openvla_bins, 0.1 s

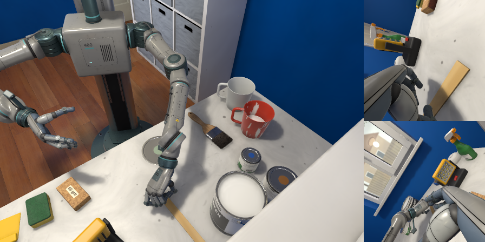R -347 15 749, 97 -16 17, 22 88 -43, 93, tips 15 -10 122, 21 103 119, 5 105 123, -13 105 120, -28 102 98. L -59 275 810, 32 86 39, 76 -48 44, 20, tips 17 -21 105, 17 -75 105, 6 -36 87, -9 -31 79, -18 -32 70. Camera 815, 2 -66 -75

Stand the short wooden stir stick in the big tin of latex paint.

128 128 128 128 128 128 255 128 128 128 128 128 128 128 128 128 128 128 128 128 128 128 130 129 132 128 128 128 55 128 128 128 128 128 128 128 128 128 128 128 128 128 128 128
